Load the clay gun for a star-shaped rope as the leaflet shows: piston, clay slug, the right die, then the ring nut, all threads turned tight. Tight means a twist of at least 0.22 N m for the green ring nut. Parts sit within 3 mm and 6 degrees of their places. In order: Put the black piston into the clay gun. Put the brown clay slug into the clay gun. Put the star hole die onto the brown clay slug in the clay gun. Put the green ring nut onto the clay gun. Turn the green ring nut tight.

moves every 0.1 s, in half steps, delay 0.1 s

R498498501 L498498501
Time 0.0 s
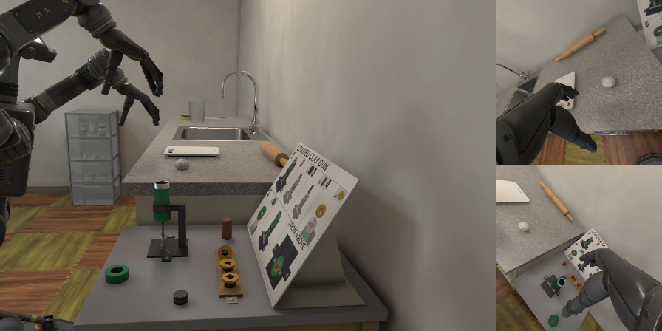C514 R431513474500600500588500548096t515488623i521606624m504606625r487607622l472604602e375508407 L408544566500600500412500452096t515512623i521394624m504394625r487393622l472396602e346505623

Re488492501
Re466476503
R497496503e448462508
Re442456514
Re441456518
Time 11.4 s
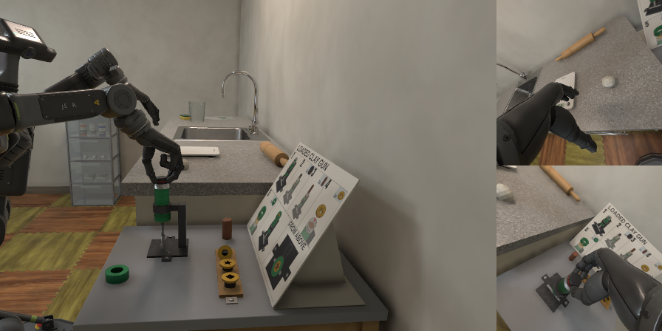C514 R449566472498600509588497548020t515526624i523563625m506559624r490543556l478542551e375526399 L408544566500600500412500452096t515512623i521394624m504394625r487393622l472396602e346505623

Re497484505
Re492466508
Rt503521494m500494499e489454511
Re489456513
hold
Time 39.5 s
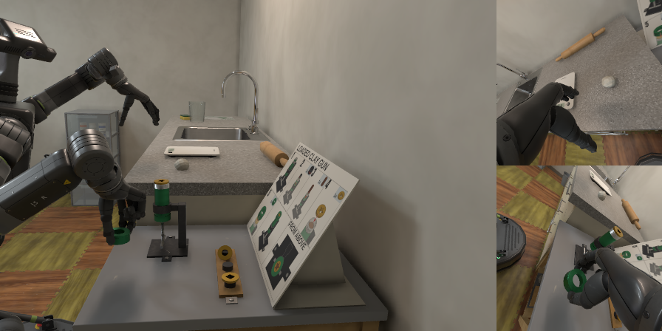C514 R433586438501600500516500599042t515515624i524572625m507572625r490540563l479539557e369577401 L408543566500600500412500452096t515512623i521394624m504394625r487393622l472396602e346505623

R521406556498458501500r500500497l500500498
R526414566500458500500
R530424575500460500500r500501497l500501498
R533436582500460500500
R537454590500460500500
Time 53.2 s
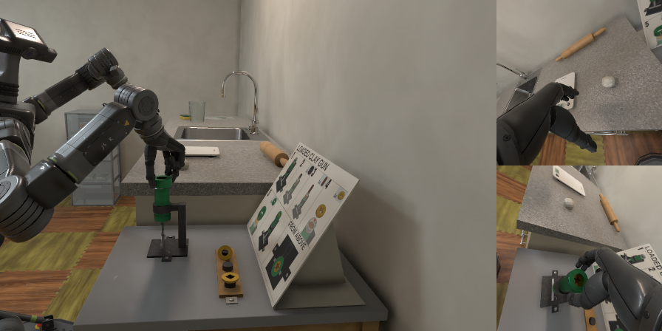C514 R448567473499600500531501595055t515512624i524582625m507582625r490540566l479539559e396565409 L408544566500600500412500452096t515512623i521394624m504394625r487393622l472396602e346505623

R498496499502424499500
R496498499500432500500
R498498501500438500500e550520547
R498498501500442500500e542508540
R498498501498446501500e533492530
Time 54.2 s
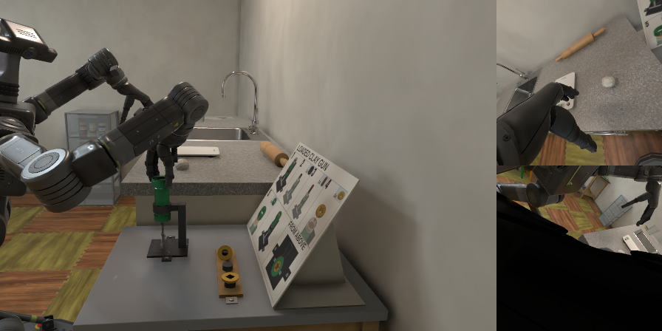C514 R448567472500600500433500574055t515512624i524582625m507582625r490540566l479539559e411554419 L408544566500600500412500452096t515512623i521394624m504394625r487393622l472396602e346505623

R498498499500466500500e508446506
R498498501498466501500e503442505
R498498501500474500500
R498498499500486500500e501476502
R496498499
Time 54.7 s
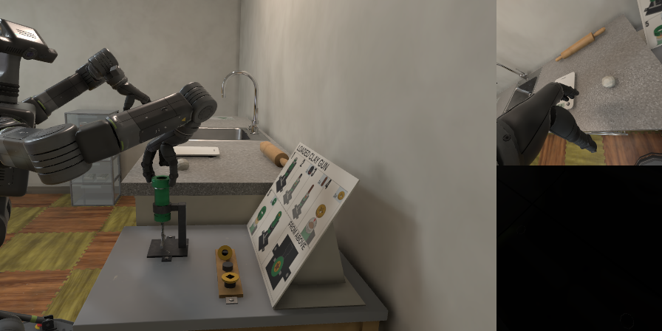C514 R448567472500600500415500553055t515512624i524582625m507582625r490540566l479539559e412541420 L408544566500600500412500452096t515512623i521394624m504394625r487393622l472396602e346505623

hold
hold
R498498501500502500500t500504500i500497500m500497500
Rt500505500i500495500m500495500
R498498501499504498500t500505500m500495500
R496498501499506498500t500504500i500495500m500495500
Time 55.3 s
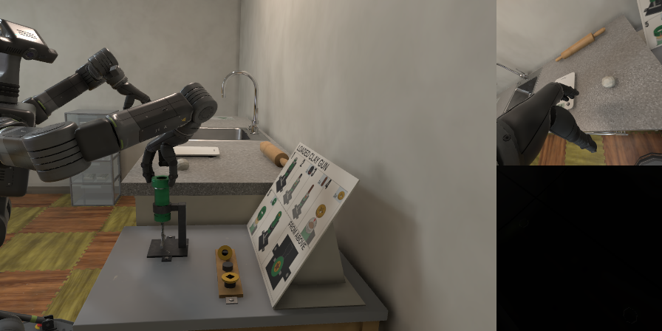C514 R448567472500600500415500553050t515514624i524580625m506579625r490540566l479539559e411540420 L408544566500600500412500452096t515512623i521394624m504394625r487393622l472396602e346505623

R496496501500512500500t500504500i500495500m500499500
R496496501500524500500t500499500
R499498502500558500500t501502500i500499500m500498499
R497498503500592500500t501509499i499497500m500494499r500500498l500500499
R498498501500608500500t502517497i499494499m499492498r500500497l500500497
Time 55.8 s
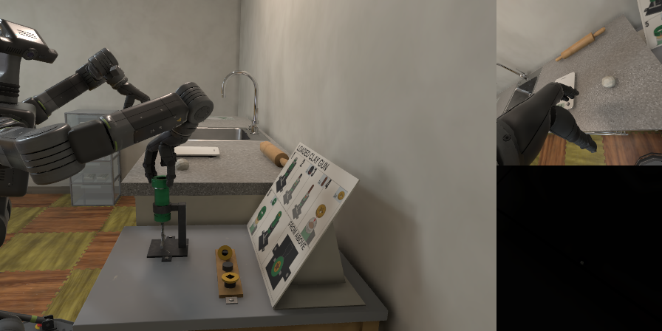C514 R448567472500600500434500576046t515516624i524576625m507577625r490540566l479539559e405542414 L408544566500600500412500452096t515512623i521394624m504394625r487393622l472396602e346505623

R498498501500614500500t502518497i499492499m499491498
R499498502501614498500t502518497i499491499m500490498r500500497
R499498502501614498500r500500497l501501498
R499498502501612498500l501501498
R499498502502614499500r500500497l501501498
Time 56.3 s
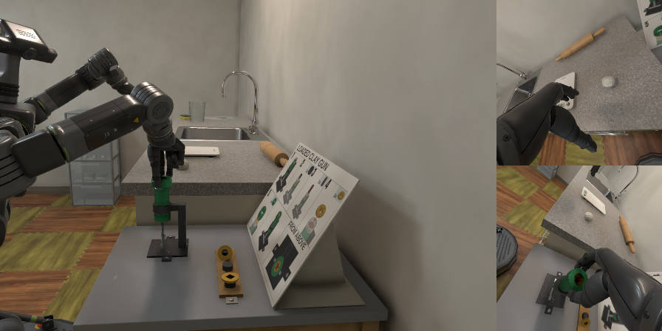C514 R448567472500600499526501597042t515518624i524575626m506576625r490540561l479540556e388547402 L408544566500600500412500452096t515512623i521394624m504394625r487393622l472396602e346505623

R499498502502614499500l500500498
R501498502500614500500i498491498r500501497l500500498
R500498500500614500500
R500498500500616500500r500501498l500501498
R500496500502614499500
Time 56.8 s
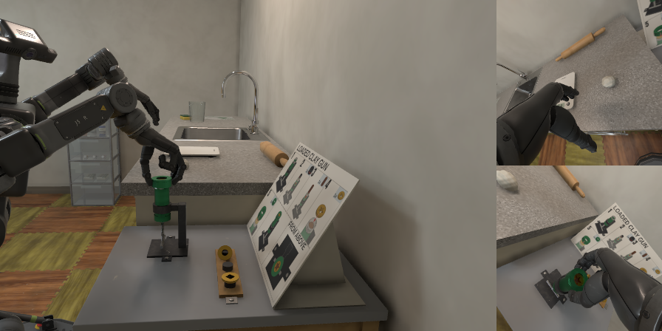C514 R448567472500600500595500532042t515518624i524575625m506576626r490541558l479540553e389546402 L408544566500600500412500452096t515512623i521394624m504394625r487393622l472396602e346505623

R500496500501608498500e576480546
R500496500499580498500r500501499l500501499
R500496500499552498500
R500496500500534500500
R500496500500528500500t501518497r499501499e523490517
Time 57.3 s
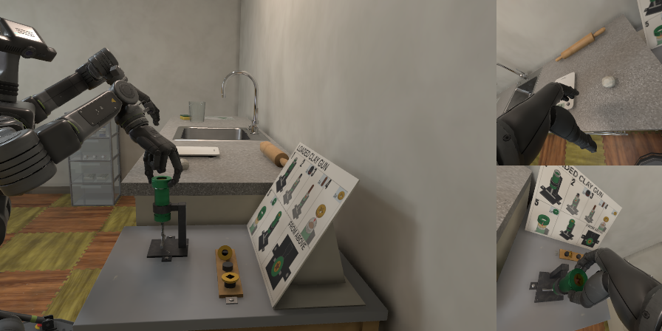C514 R448567472501600500593499463043t515517624i524574625m506575626r490542556l478542551e402543411 L408544566500600500412500452096t515512623i521394624m504394625r487393622l472396602e346505623

R500496500500528500500
R498496501500528500500e517476516 Le498500501
R498498501501528502500e512462513 Le499500498
R498496501501530502500e506450513 Le501500498
R498496501500538500500e508440521
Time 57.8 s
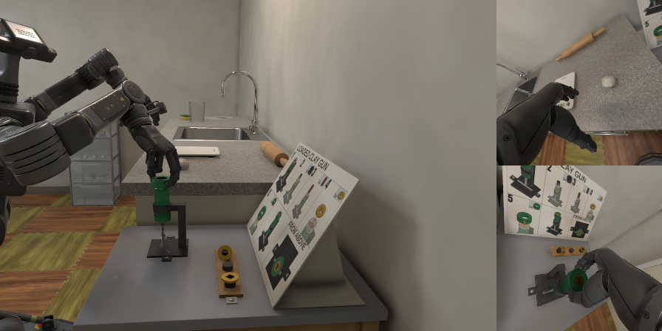C514 R449568472500600500581500441043t514517625i524574625m506575626r490542556l478542551e405536414 L408544566500600500412500452096t515512623i521394624m504394625r487393622l472396602e346505623

R498496501500544500500e507430525
R498496501500550500500e508430531
R498496499500550500500e506436531
R498496499498538499500
R498496501498520499500
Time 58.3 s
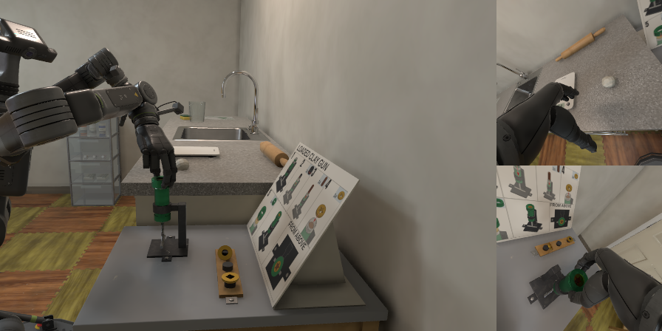C514 R449567472500600500552500415043t514517625i524574625m506575626r490542556l478542551e407521421 L408544566500600500412500452096t515512623i521394624m504394625r487393622l472396602e346505623

hold
R498496499500500500500
hold
hold
R498496501500498500500t501513498i499495499m500494498
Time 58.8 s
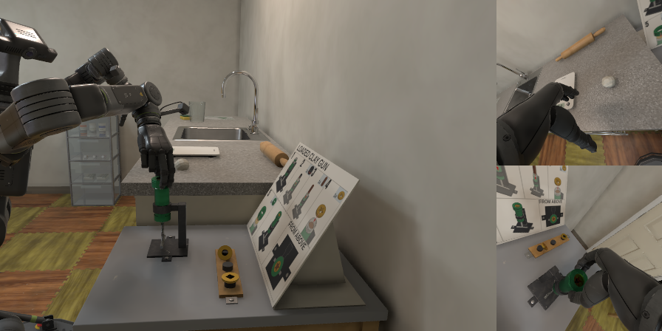C514 R449567472500600500547500412043t514517625i524574625m506575626r490542556l478542551e407520422 L408544566500600500412500452096t515512623i521394624m504394625r487393622l472396602e346505623

R498496501500496500500t500504500i500498500m500498500
R498496501500492500500t500499500i500501500m500501500
R496496501500484500500t500499500i500502500m500502500
R497498503500466500500t500499500i500502500m500502500
R497498503500444500500t500498500i500503500m500502500e482546463
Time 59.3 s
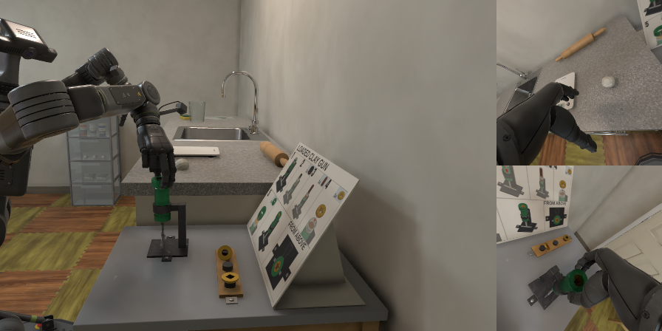C514 R449567472500600500555500416047t515514625i524576625m506577626r490542556l478542551e407521421 L408544566500600500412500452096t515512623i521394624m504394625r487393622l472396602e346505623

R496498501500422500500t500495500i500506500m500506500r500499502l500499501
R496498499500408500500t500497500m500505500r500499504l500498503
R496498501499400498500r501497505l501498506
R497496503499396498500r500499506l501499503
R496498501499396498500l501498503
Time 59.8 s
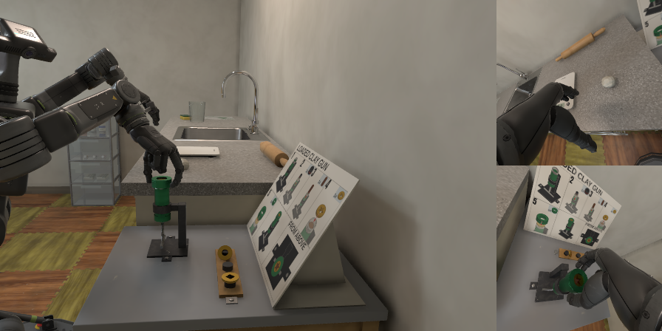C514 R448567472500600500599500483056t515511625i524582625m506582626r490540561l478540556e395541406 L408544566500600500412500452096t515512623i521394624m504394625r487393622l472396602e346505623

R496498501500396500500t500501500r500501503l501499503
R496498501500394500500r500500502
R496498501500396500500r500500502l500500502
R496498501500396500500r500500502
R498498501500396500500l500500501
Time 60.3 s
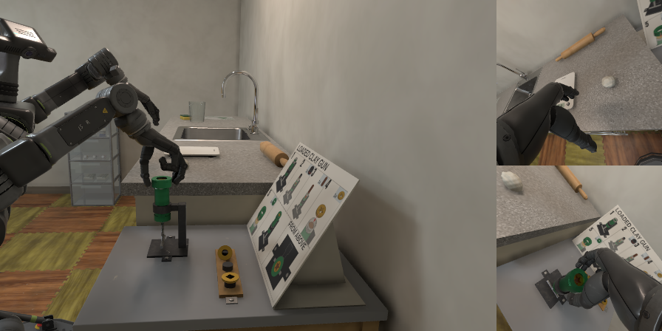C514 R448568472500600499574501567055t515512625i524582625m506582626r490540565l479539559e387552401 L408544566500600500412500452096t515512623i521394624m504394625r487393622l472396602e346505623

R498496501502396499500
R496496501502396499500
R496498499500396500500
R496498501500402500500
R498496501500436500500
